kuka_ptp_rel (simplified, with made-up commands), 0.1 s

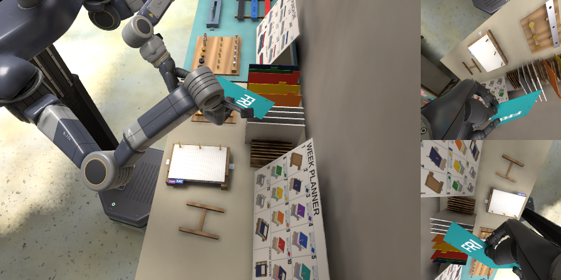R joints 20 83 -55 66 88 -98 152, 580 -15 352, 19 88 -43, -22 -39 -90, 0, tips 15 40 124, 24 50 126, 7 51 125, -10 40 63, -21 39 57. L joints 19 109 -85 112 67 -81 -58, 483 15 362, 95 14 -26, 17 46 87, 0, tips 16 -41 125, 25 -53 126, 9 -53 125, -10 -43 56, -22 -41 51. Torso joints 628. Base. Camera 694 -528 956, -19 52 -84, 96 28 -5

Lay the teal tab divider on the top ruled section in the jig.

R: GRIP(0.5)
R: SET_little({little_x 0.3, little_y 1.0, little_z -1.2})
L: GRIP(0.9)
L: SET_thumb({thumb_x 0.0, thumb_y 1.7, thumb_z 0.1})
L: SET_index({index_x 0.4, index_y -1.4, index_z 0.1})
L: SET_middle({middle_x 0.1, middle_y -1.4, middle_z 0.1})
